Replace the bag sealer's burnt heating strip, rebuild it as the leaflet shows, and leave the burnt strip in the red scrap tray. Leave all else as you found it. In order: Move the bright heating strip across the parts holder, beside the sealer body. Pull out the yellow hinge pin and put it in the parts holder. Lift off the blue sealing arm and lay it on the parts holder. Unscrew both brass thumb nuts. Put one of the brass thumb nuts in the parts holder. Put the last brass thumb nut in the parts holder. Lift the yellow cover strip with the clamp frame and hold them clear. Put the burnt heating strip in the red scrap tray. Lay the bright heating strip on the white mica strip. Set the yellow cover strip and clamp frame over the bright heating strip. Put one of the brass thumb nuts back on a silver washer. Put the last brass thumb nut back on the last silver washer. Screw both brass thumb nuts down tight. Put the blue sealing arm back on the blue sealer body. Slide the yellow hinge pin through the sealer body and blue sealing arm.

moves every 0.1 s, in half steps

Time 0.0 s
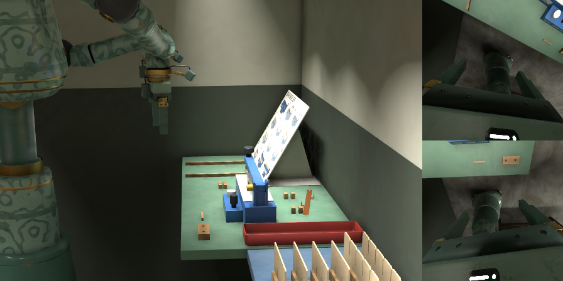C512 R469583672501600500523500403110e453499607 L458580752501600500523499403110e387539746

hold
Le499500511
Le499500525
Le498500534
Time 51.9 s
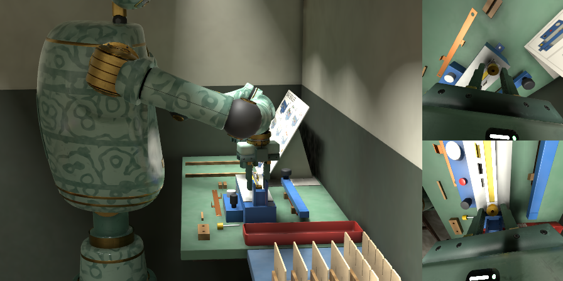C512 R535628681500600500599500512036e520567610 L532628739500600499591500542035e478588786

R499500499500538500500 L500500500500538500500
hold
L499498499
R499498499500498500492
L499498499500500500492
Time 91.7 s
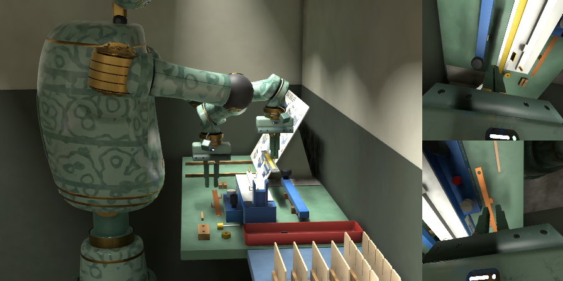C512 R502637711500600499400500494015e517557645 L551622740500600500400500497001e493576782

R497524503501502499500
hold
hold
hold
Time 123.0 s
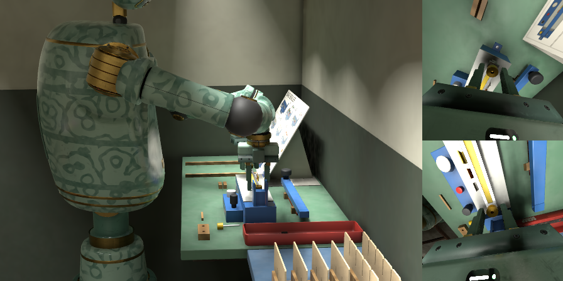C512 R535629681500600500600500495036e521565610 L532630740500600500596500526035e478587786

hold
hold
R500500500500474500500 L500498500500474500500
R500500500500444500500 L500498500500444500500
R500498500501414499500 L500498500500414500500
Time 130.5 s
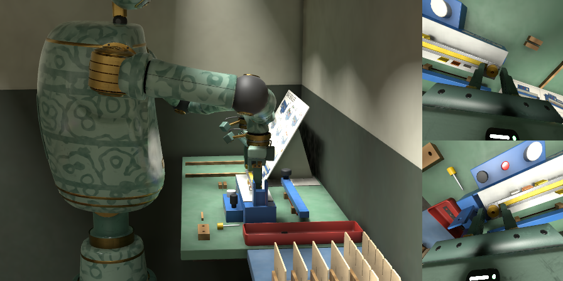C512 R535629681500600500502500600036e524553613 L532630740500600500471500596035e480582790

R500500500501378499500 L499498499500380500500
R499500499500380500500 L499498499500380500500
R500498500500380500500 L500498500500378500500
R499498501501382501500 L500500500500380500500e503496503
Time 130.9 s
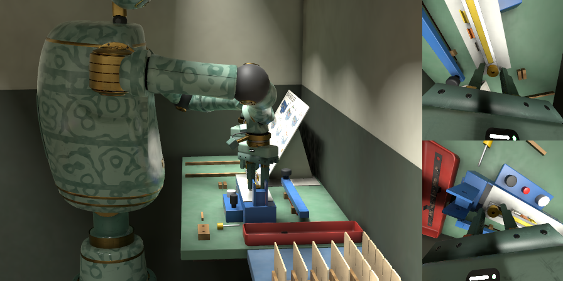C512 R535629681500600500423500564036e525547615 L532630739500600500407500537035e480580791

R497498500501378501500 L499500501500380500500
R499498499500378500500 L499500499500380500500
R500498500500380500500 L499498499500380500500
R500500500501380501500 L499498499500378500500
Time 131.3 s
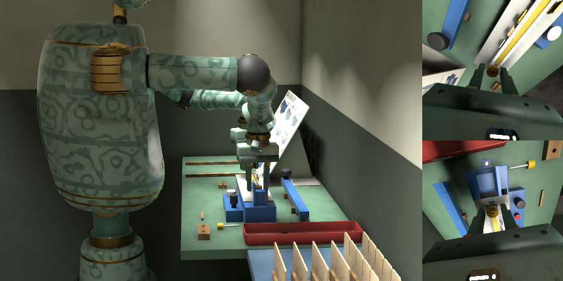C512 R535629681500600500402500479036e525542617 L532630739500600500413500450035e481578792

R500500500501382501500 L499498501500380500500e501494501
R499498499501380501500 L500498500500380500500
R499498499501380499500 L499500499500382500500
R499498501501380499500 L499500501500380500500
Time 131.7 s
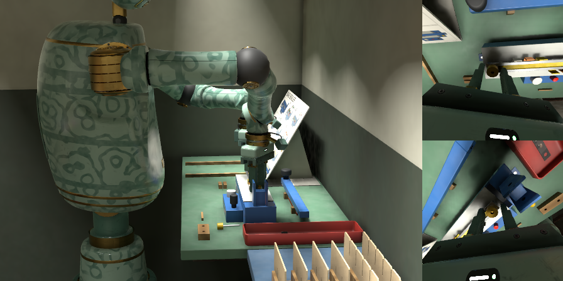C512 R535629681500600500456500410036e525538619 L532630739500600500485500401035e482577792

R499500501500382500500 L499498501499380499500
R500498500500382500500 L500498500499382499500e500496503
R499498499500382500500 L499498499500384500500
R499500499500404500500 L499500499500406500500
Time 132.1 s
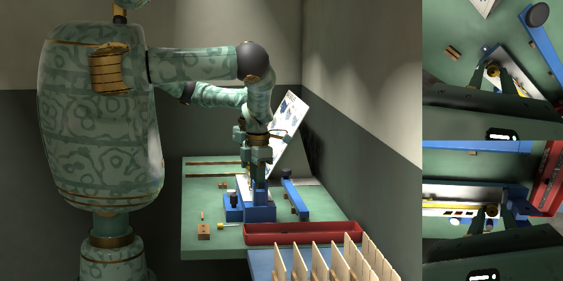C512 R534629681500600500539500408036e525535621 L532630740500600500565500424035e482575793

R500500500500430500481 L500500500500430500481
R500500500499464501500 L500498500500462500500
hold
R499498499500500500500
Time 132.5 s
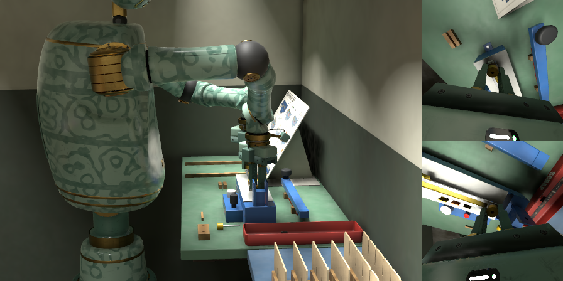C512 R534629681500600500560500420024e525534622 L532630739500600500582500442023e483574793

hold
R499498499500500500491
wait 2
R500498500500526500500 L499498501500524500500
R499498499500556500500 L499498501500554500500
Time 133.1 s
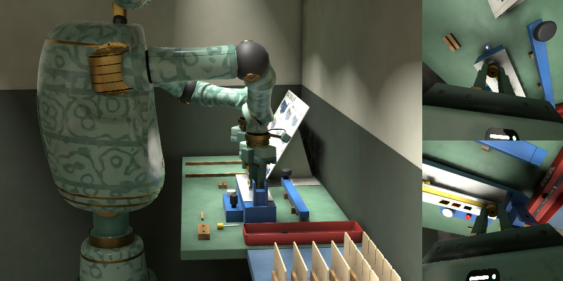C512 R534629681500600500549500413024e525535621 L532630740500600500574500432023e483574793

R499498499500586500500 L497498500500586500500
R500498497500608500500 L497498500500610500500e496512496
R500498497499620499500 L497498500500620500500
R500498497497622500500 L497498500500620500500
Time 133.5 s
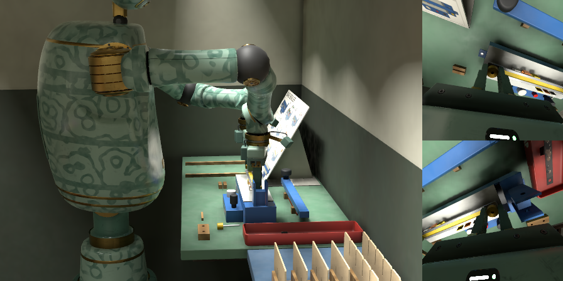C512 R534629681500600500472500404024e525537620 L532630739500600499504499400022e482576792

R500498497499622501500 L497498500500622500500
R500498497499622501500 L497498500500622500500
R500498497497622500500 L497498500501622499500e495512494
R500500497497622500500e499524487 L499498501501622499500
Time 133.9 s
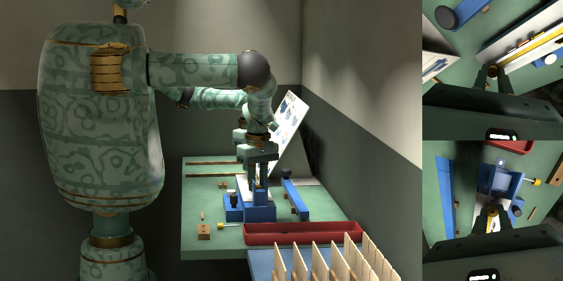C512 R535629681500600500408500462024e525540618 L532630739500600499424500435022e481578792

R500500497497620500500 L499498501503620500500
R499500496500622500500 L499498501503622500500
R499500496500622500500 L499498501503622500500
R499500496499622501500 L500498503500622500500e495512494
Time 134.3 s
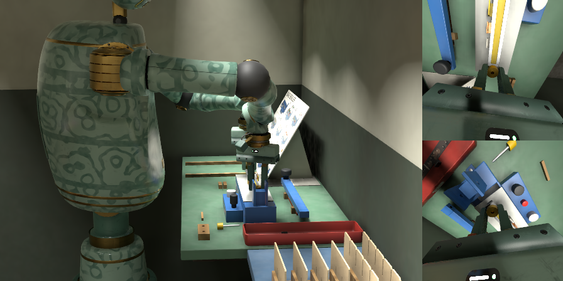C512 R535629681500600501413500549024e525545615 L532630739500600499402500519022e481579791

R499500496499622501500 L500498503500622500500
R499500496499620501500 L500498503501620499500
R497500497499620501500 L500498503501620499500
R497500497499620501500 L501498501501620499500e496514493
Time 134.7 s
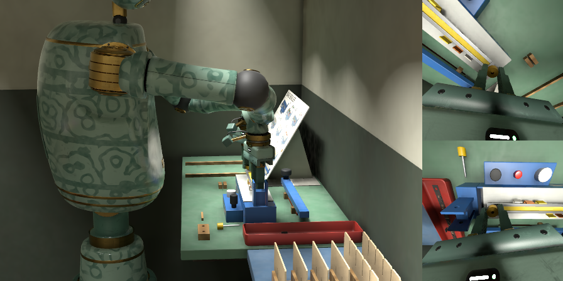C512 R535629681501600501484499599024e524550613 L531630739499600499454500589022e480581790

R497500497499622501500 L501498501501622499500
R497500497499620501500 L501498501501622499500
R499500499499620501500 L501500501501620499500
R499500499499620501500 L503500500500620500500e495514491
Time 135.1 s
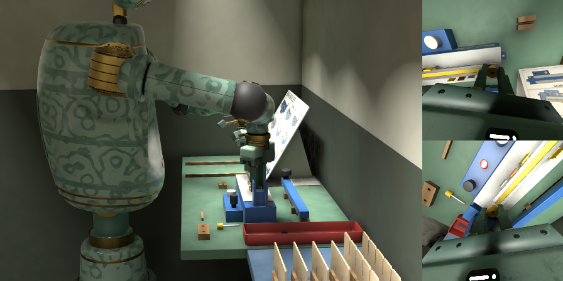C512 R535630681501600500568499574024e523557611 L531630740500600500541501591022e479584789

R499500499499620501500 L501500499500620500500
R499500499499614501500 L501500499500616500500
R499500499500596503500 L501500499500598500500
R499500499501570501511 L501500499500570500513e496512493
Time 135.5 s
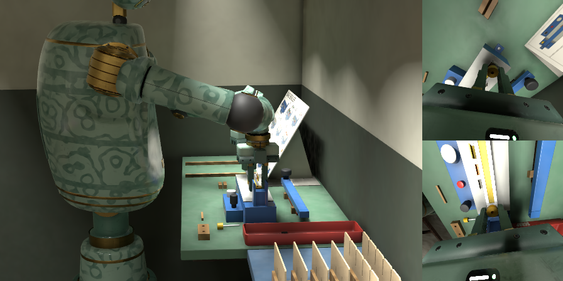C512 R535630681500600500600500506024e521563610 L532630740500600500593500537022e478586787

R500500500500538500500 L501500499500538500500
R500500500 L499500499500514500500
hold
hold
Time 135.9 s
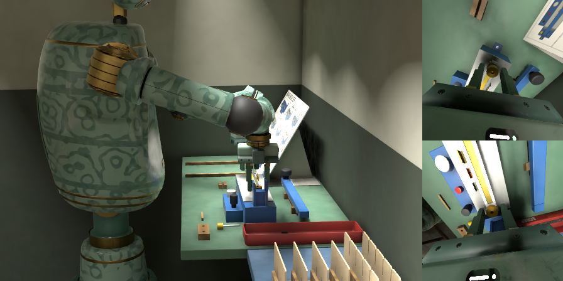C512 R535630681501600500600499495035e521564610 L532630740500600500597500526035e478587787

L500498500
hold
hold
hold
R499498501500476500500 L499500499500474500500
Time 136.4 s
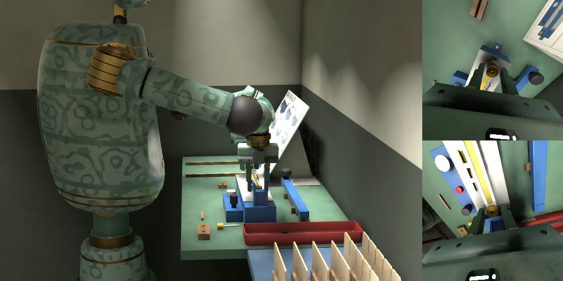C512 R535630681500600500600500495035e521564610 L532630740500600500597500526035e478587787

R500498500500446500500 L499500499500444500500
R500498500501414501500 L500498500499414499500
R499500499501392501500 L500498500500392497500e500492506
R499500499500382500500 L499498501500382500500
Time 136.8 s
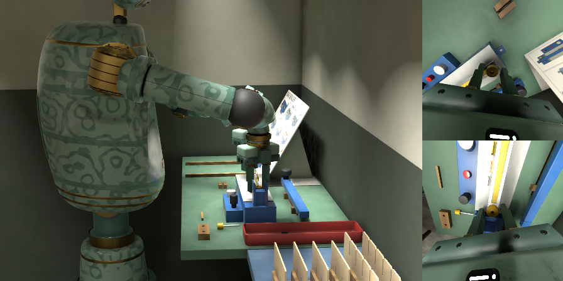C512 R535630681500600500585500552035e522560611 L532630740500600500565500576035e478585788

R497498500500382500500 L499500499500382500500
R499498501501380501500 L500500500500380500500
R500498500503378500500 L499498499500378500500e503494506
R500498500503380500500 L497498500500380500500
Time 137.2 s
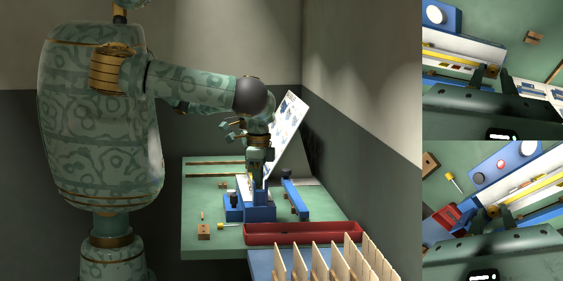C512 R535630681500600500513500599035e524553612 L532630740500600500482500598035e479583789

R500498500500380500500 L499498499499380499500
R500498500500380500500 L500498500500380497500
R500498500503380500500 L499500501500380500500e503492503
R499498499503378500500 L500498500500378500500
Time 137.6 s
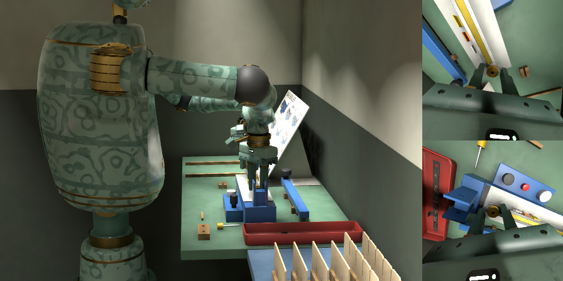C512 R535630681500600500430500572035e525547614 L532630739501600500412501547035e480581791

R497498500500382500500 L500498500500382500500
R499498501500382500500 L499500501500382500500
R500500500500380500500 L499500501500380500500e503496503
R500500500501380501500 L499498499499380499500
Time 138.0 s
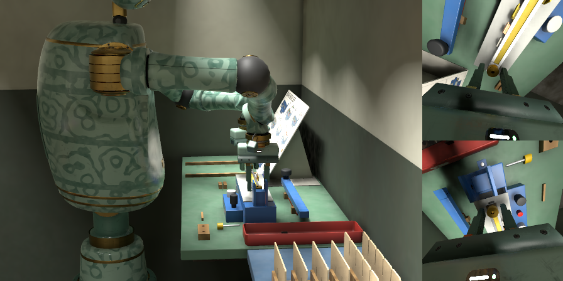C512 R535630681500600500400500491035e525542617 L532630740500600500408500460035e481579791

R499498499501380501500 L499498499499380499500
R499498499500380500500 L500498500500380500500
R499500499500378500500 L500500500500378500500
R499498501501380501500 L497500500499380499500e501494501
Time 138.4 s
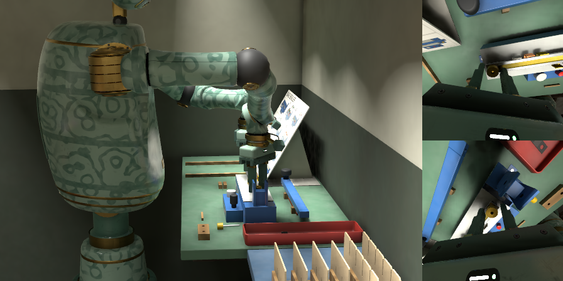C512 R535630681500600500446500416035e525538619 L532630739500600501474501403035e482577792

R500498500501382501500 L497498500499380499500
R500498500501380499500 L500498500497378500500
R499500499500384500500 L500498500500384500500
R499500501500404500500 L499500499500406500500
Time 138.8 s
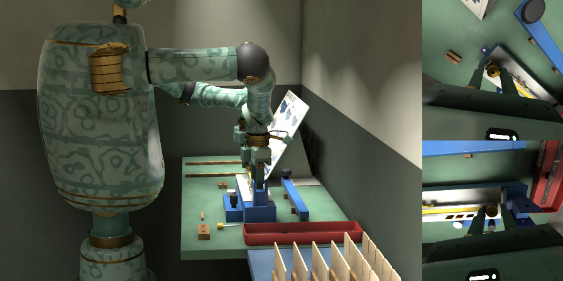C512 R535630681500600500520500402035e525535621 L532630740500600500550500414035e482575793

R500498500500432500476 L499500499499432499476
R499498499500462500500 L500498500499462499500
L499498501500486500500
hold
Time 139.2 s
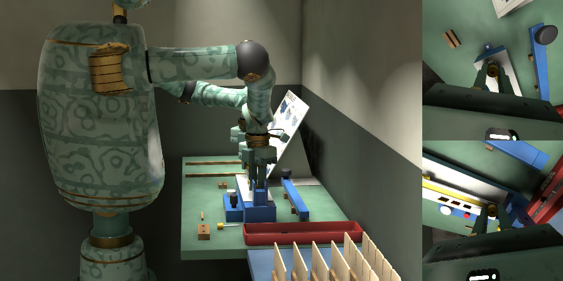C512 R534630681500600500560500420023e525534622 L532631739500600500582500443023e483574793

hold
hold
R499498499500540500500 L499498501500542500500e496510496
R500498497500582500500 L499498501500584500500
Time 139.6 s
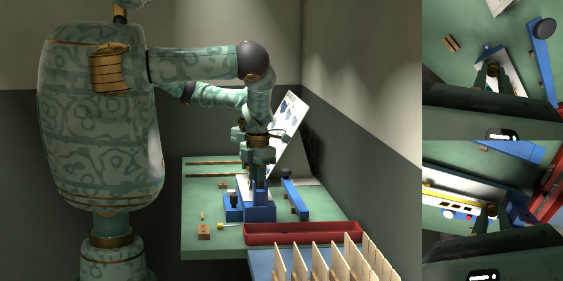C512 R534630681500600500543500410023e525535621 L532631739500600500569500428023e482575793

R501498499500606500500 L499498501501606501500
R501498499499616501500 L499498501501614501500
R500500497499620501500 L499498501501620501500
R500500497499620499500 L499498501501622501500e496510496
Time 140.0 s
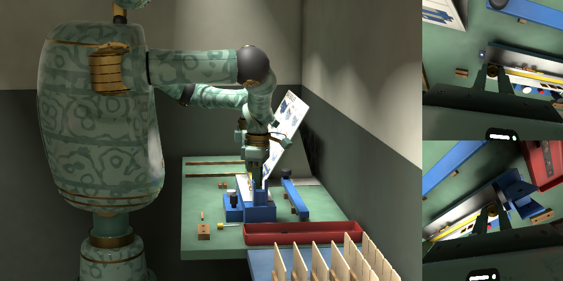C512 R534630681499600500462500408022e525537620 L532631739500600500492500400023e482576793

R500500497499620499500 L499498501501620501500
R500500497497620500500 L500498500501618499500
R502500496497620500500 L500498500501616499500
R502500496497620500500 L500498500503618500500e496510496
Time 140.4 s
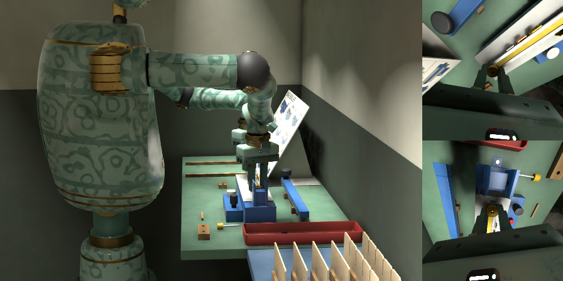C512 R535630681500600500404500471022e525541618 L532631739500600499418500443023e481578792

R499500496499620501500 L500498500503618500500
R499500496499620501500 L500498500500618500500
R499500496499620501500 L500498500500618500500
R499500496499620501500e498528486 L500498500500618500500e496512496
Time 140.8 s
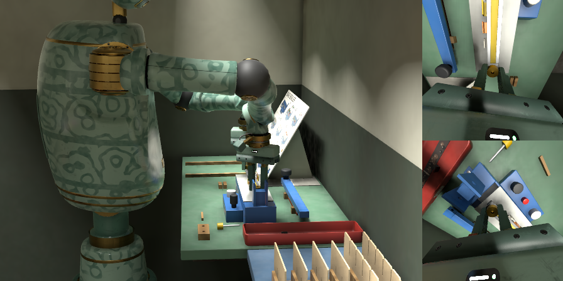C512 R535630681500600501416500555022e525545616 L532631739500600499404500527023e480580791

R499500496499620501500 L500498500501618499500
R499500496499618501500 L500498500501616499500
R499500496499598501500 L500498500500596500500
R497500497499580501500 L500498500500578500500e497510494
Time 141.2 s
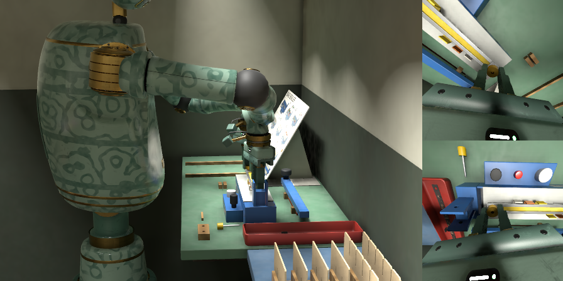C512 R535630681500600501479499598022e524550613 L532631739500600499450501587023e480582790

R497500497499572501500 L500498500500570500500
R497500497499568501500 L500498500501566499500
R497500497499568501500 L500498500501566499500
R497500497499570501500 L500498500500568500500
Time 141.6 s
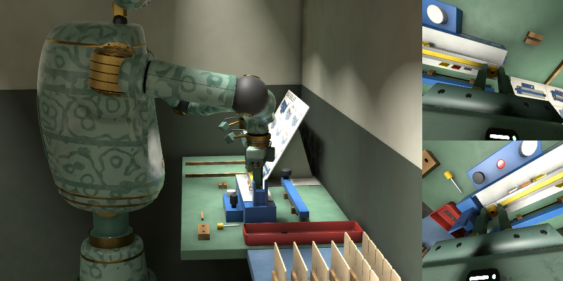C512 R535630681501600501529499596022e524553612 L532631739500600499498501600023e479583789

R499500499499568501500 L500498500500566500500
R499500499499568501500 L500498500500568500500
R499500499499568501500 L500498500500568500500e496510493
R499500499499564501500 L500498500500564500500
